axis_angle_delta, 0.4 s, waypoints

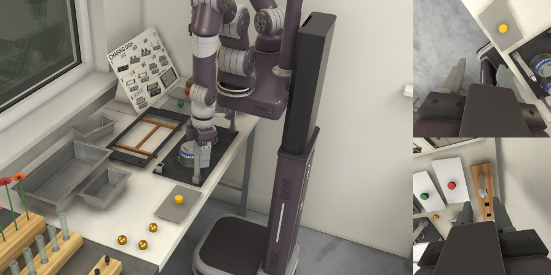R 472 -436 989, -1 0 -100, -1 -100 0, 40. L 82 416 1020, 0 1 -100, 66 -75 -1, 60. Base. Camera -358 1483 1861, 31 -77 -55, -92 -39 4

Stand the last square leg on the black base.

right position: -0.5 0.0 0.2; rotation: 0.09 -0.99 -0.10 0.3
left position: -0.5 0.0 0.0; rotation: -0.07 -0.99 0.16 0.3
base: 1.3 -0.3 0.0
